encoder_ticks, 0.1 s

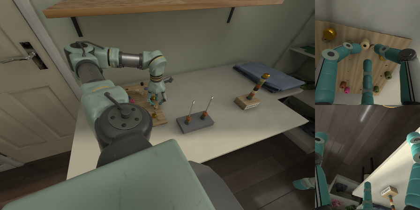R joints 116 18 -102 100 -96 99 138, 450 -34 227, 0 0 -100, 0 100 0, 142, tips 0 -82 147, 71 41 147, -71 41 147. L joints 79 107 -88 122 -121 97 -67, 237 533 71, 0 0 -100, 61 -79 0, 29, tips 0 22 146, 20 -11 147, -20 -11 146. Torso joints 253. Base. Head 67 46. Camera 55 77 550, 27 64 -72, 92 -38 0
3370,2252,882,3189,953,3171,3614,142,0,-82,147,71,41,147,-71,41,147,2944,3269,1047,3439,669,3149,1290,29,0,22,146,20,-11,147,-20,-11,146,253,0,0,2048,2815,2569

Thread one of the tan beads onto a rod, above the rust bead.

3370,2252,882,3189,953,3171,3614,142,0,-82,147,71,41,147,-71,41,147,2940,3276,1025,3433,670,3116,1288,29,0,22,146,19,-11,147,-20,-12,146,253,0,0,2048,2814,2569
